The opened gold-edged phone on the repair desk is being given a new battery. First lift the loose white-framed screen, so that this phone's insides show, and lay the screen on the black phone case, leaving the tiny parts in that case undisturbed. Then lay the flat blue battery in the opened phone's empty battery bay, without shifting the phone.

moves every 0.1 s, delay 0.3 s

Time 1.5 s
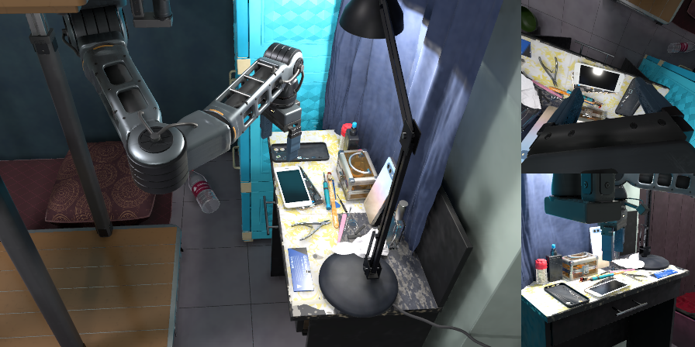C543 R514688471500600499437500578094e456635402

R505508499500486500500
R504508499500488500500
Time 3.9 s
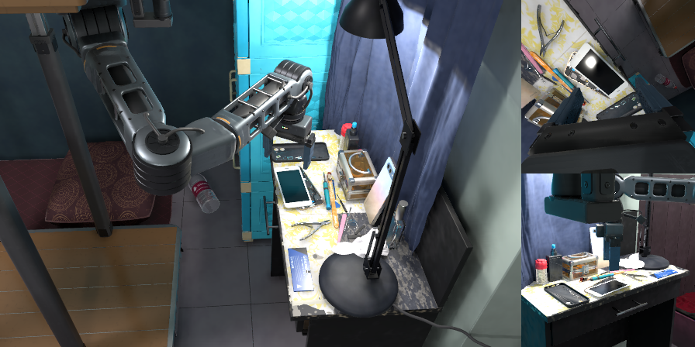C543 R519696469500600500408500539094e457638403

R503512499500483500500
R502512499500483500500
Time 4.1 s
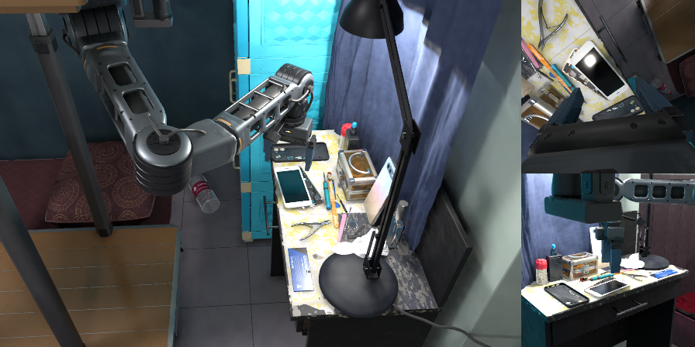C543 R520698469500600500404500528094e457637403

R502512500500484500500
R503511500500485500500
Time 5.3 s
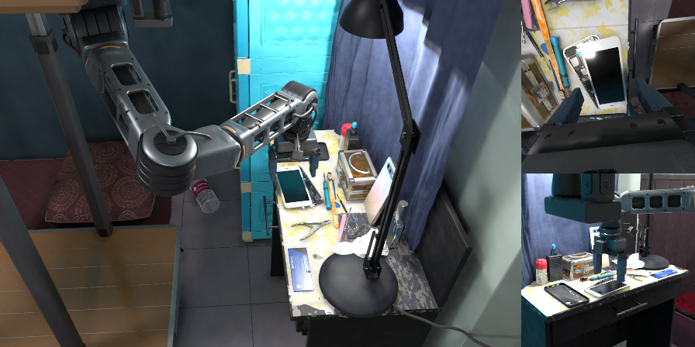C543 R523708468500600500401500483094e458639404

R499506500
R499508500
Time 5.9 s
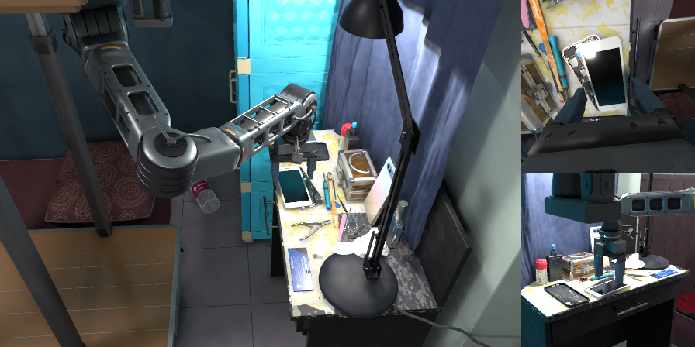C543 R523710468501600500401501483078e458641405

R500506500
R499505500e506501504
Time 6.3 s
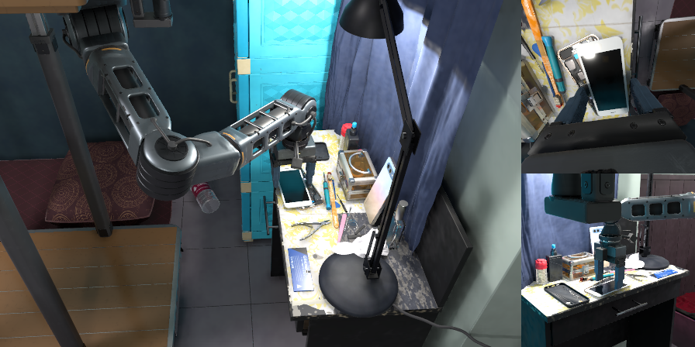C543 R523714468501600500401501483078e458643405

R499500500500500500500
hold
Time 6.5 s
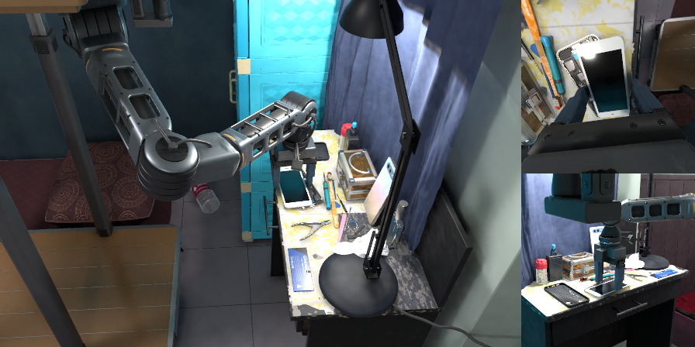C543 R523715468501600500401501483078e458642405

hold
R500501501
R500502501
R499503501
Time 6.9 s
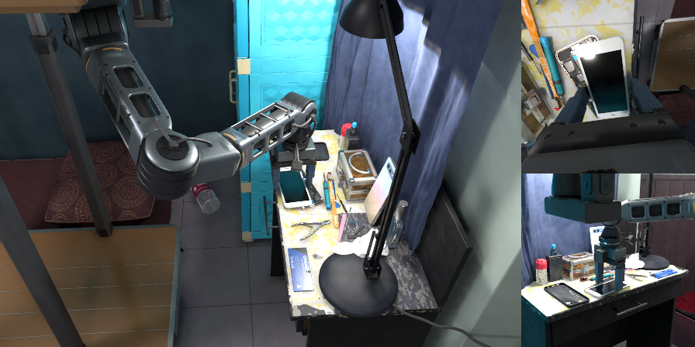C543 R523715468500600500401500483078e458642405

R499504500
R499504500
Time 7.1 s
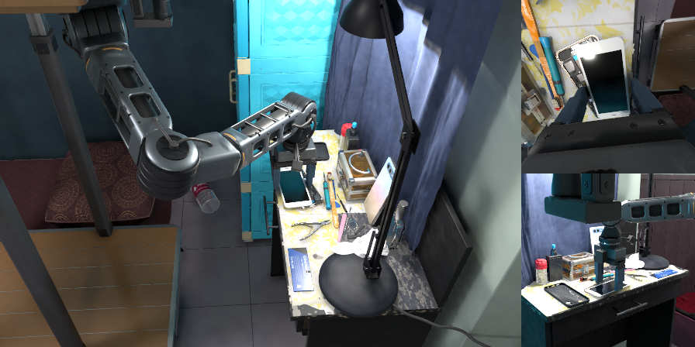C543 R523715468500600500401500483078e458642405

R499503500
hold
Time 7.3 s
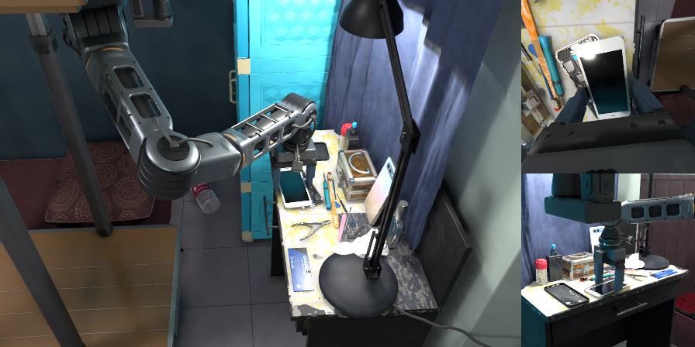C543 R523716468500600500401500483078e458643405

hold
hold
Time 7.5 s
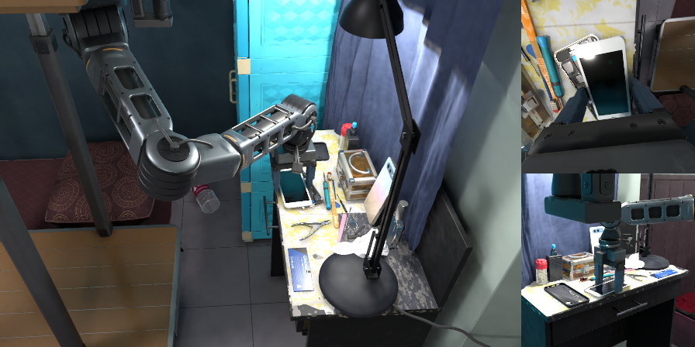C543 R523717468500600500401500483078e458643405

R500501500
hold
R499502500
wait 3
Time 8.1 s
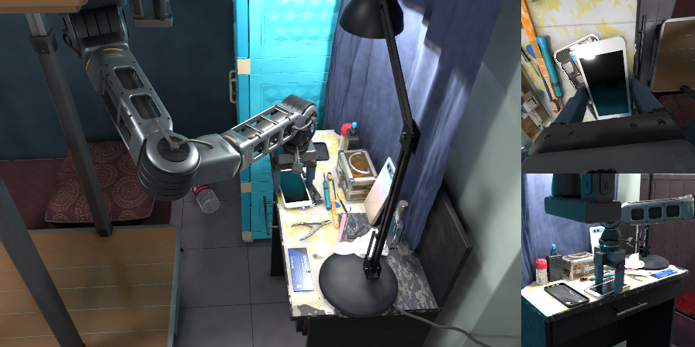C543 R524717468501600500401501483078e458643405

R499502500
hold
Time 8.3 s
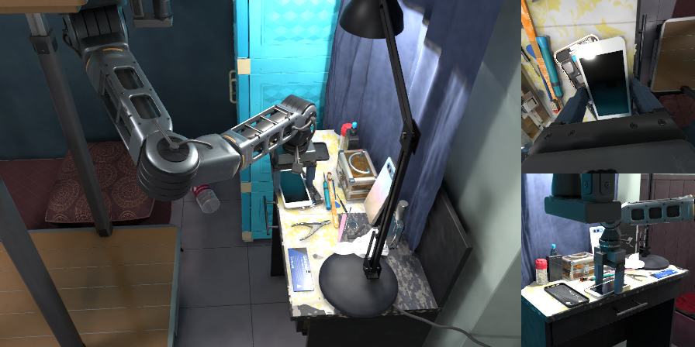C543 R524717468501600500401501483078e458643405

hold
R499501500
R499500500500500501496
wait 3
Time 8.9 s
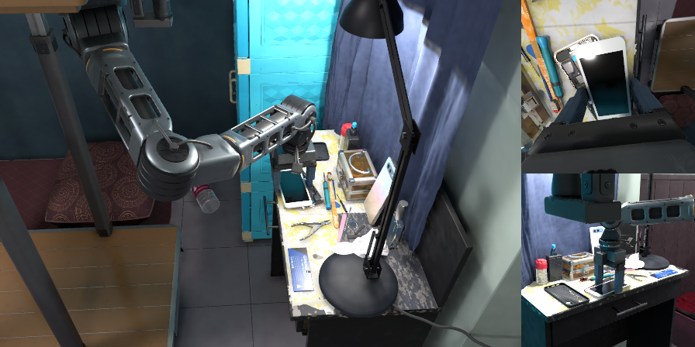C543 R524717468501600500401501483078e458643405

hold
R498500501500500500496
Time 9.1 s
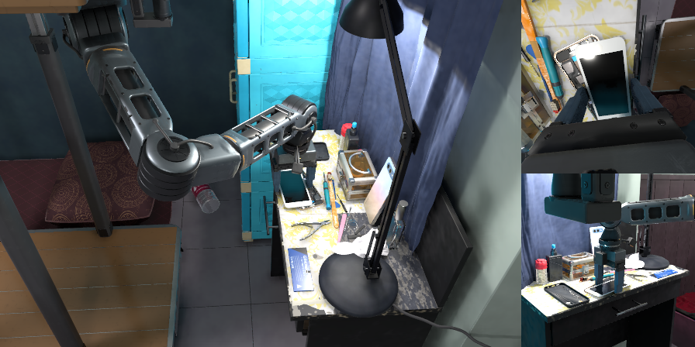C543 R524717468500600500401500483078e458643405

hold
R499500500500500500496
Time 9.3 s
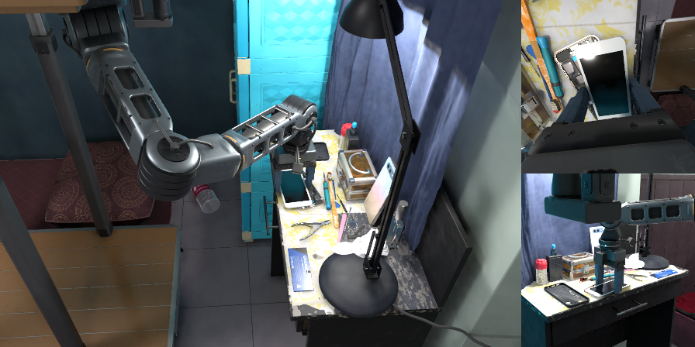C543 R524717468500600500401500483074e458643405

hold
hold
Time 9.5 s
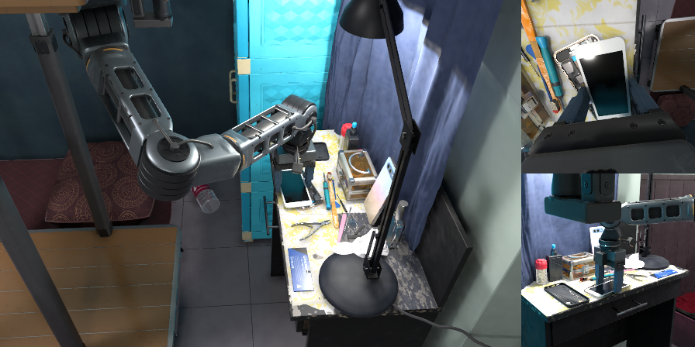C543 R523717468500600500401500483071e458643405

R499500501
hold
hold
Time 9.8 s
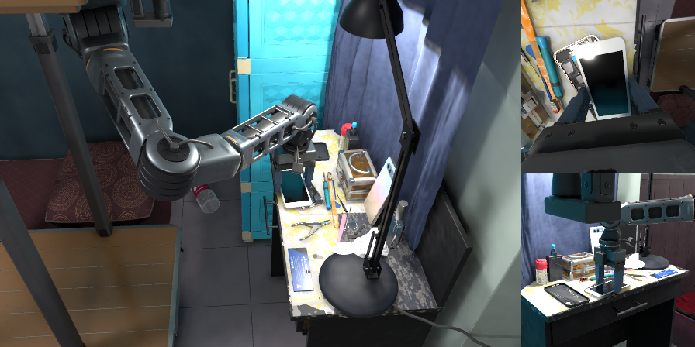C543 R523717468500600500401500483071e458643405

hold
R499499500
R499498500
R499497500
R499495501
R499494501
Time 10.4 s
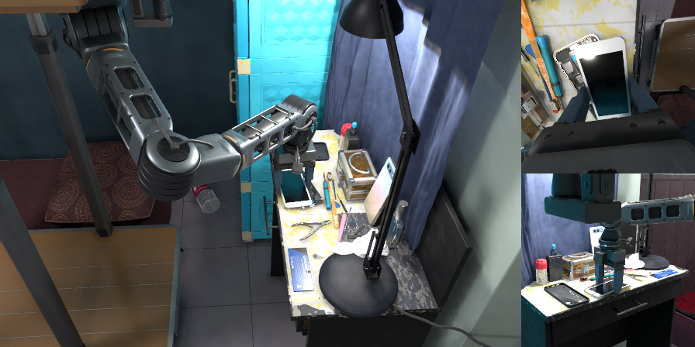C543 R523716468500600500401500483071e458643405

R499494501
R499495500
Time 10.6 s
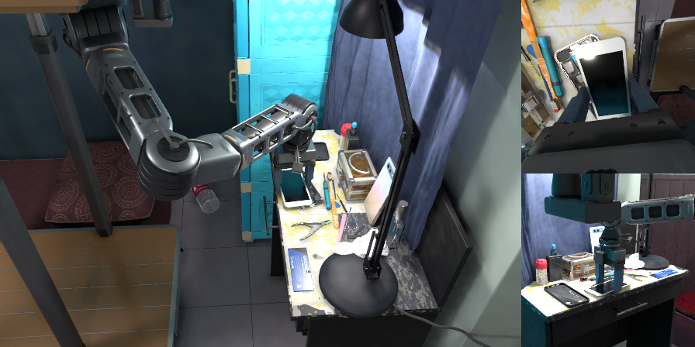C543 R523716468500600500401500483071e458643405

R499495500
R499496500
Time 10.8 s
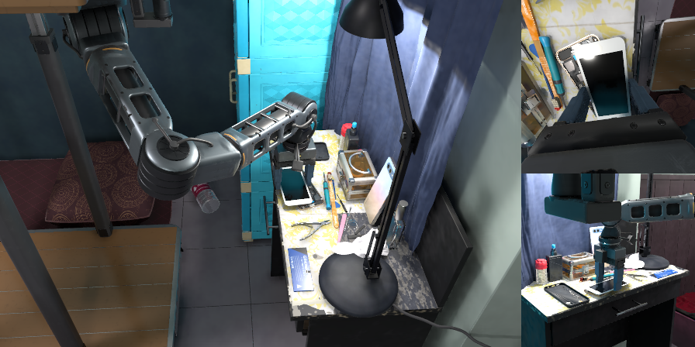C543 R523714468500600500402500483071e458642405

R499497500
hold
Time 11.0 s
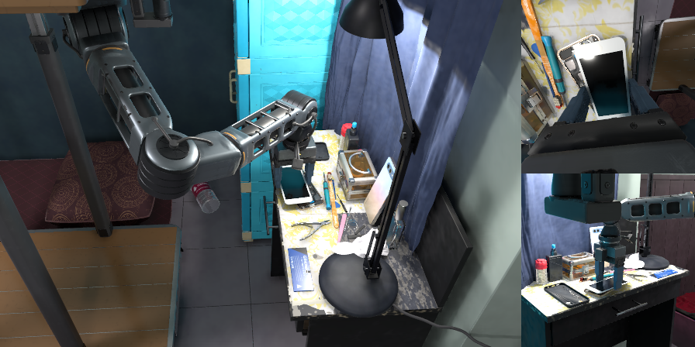C543 R523713468500600500402500483071e458642405

hold
hold
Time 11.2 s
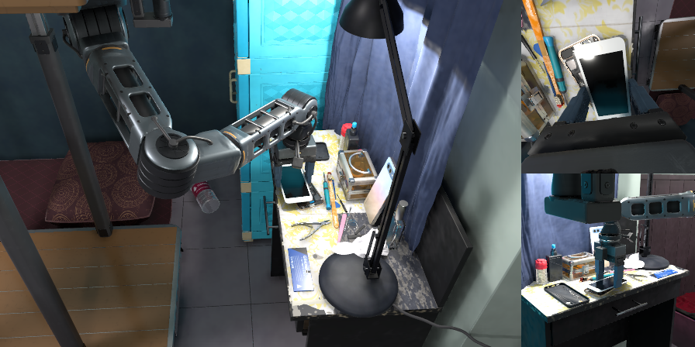C543 R523713468500600500401500483071e458641405

R500499501
R500498503500499500500
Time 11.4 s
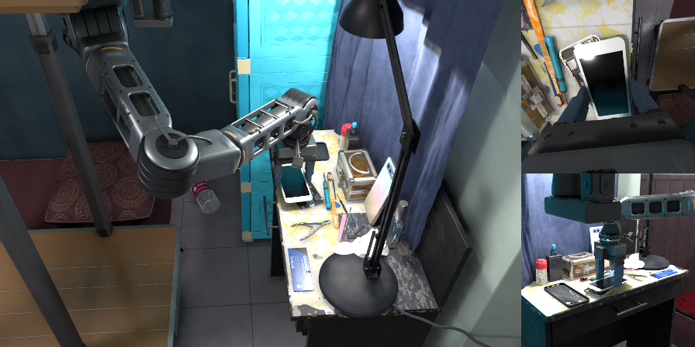C543 R523712468500600500401500483071e458641405

R500497505500497500500
R500497506500495500500
R500497508500494500500
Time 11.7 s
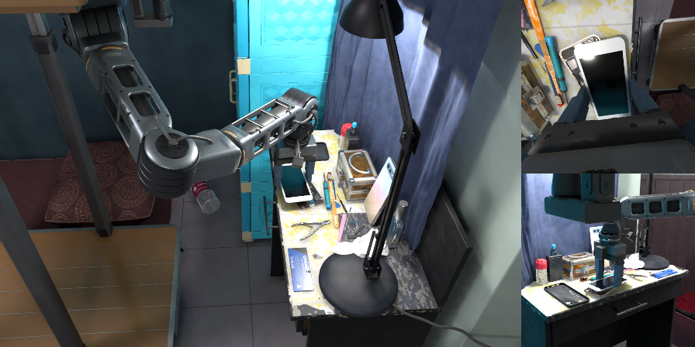C543 R524712468500600500402500482071e459641405

R501497511500493500500
R501498513500492499500
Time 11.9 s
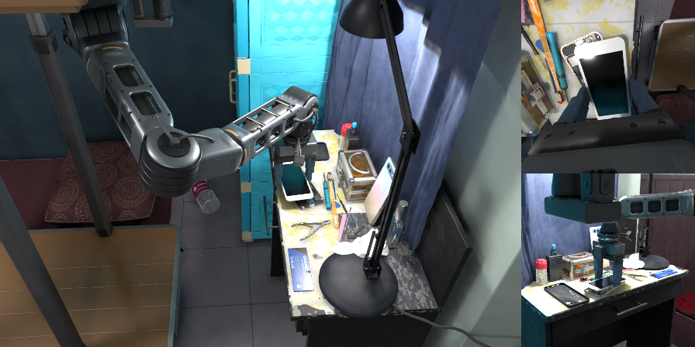C543 R524711469500600500402500479071e460641405

R501498513500492499500
R502498514500491500500
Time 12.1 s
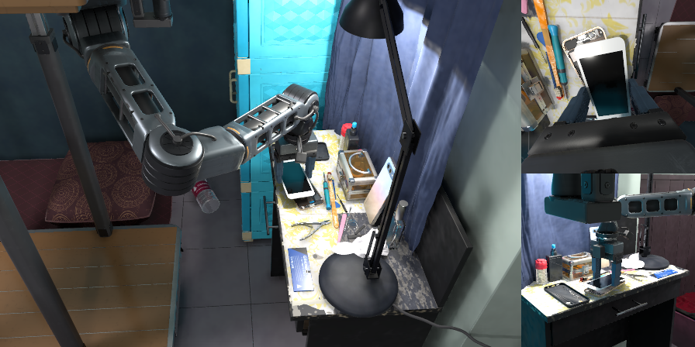C543 R524711471500600500403500474071e461640406

R502498516500490500500
R502499516500489500500
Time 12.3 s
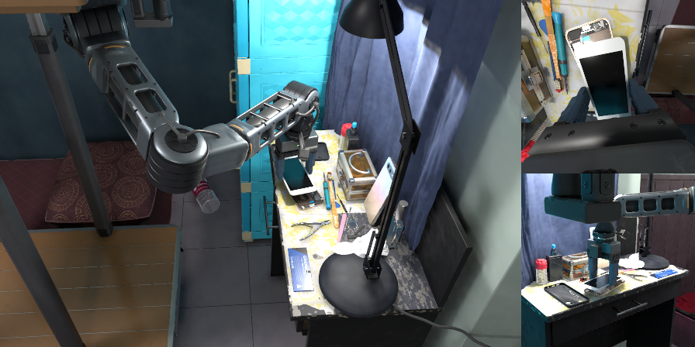C543 R525710474501600500405501469071e463640407

R502500517500488500500
R502500517500488500500e518497513
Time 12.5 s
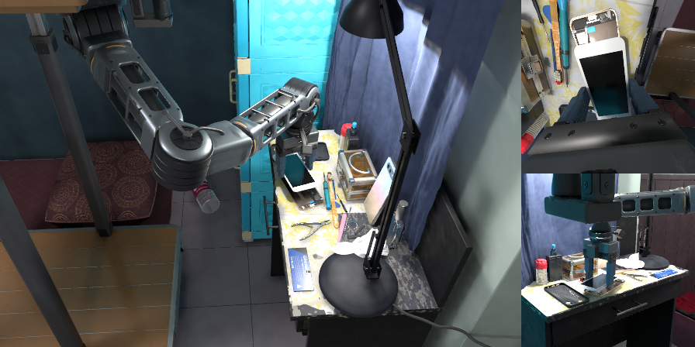C543 R525710477500600500408500462071e466640409

R502500518500488500500
R502500518500488499500
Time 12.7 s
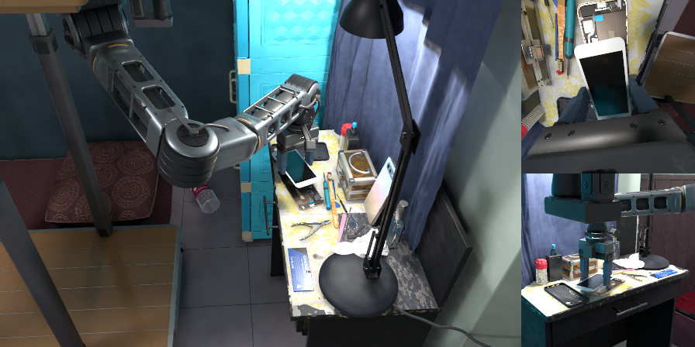C543 R526710481500600500411500454071e468639411

R503501518500488499500
R502501518500489500500
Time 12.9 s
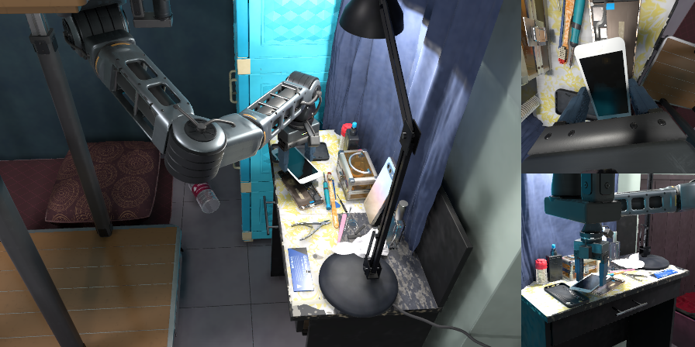C543 R527710484500600500416500446071e471638413

R502501517500489500500
R502502517500489500500
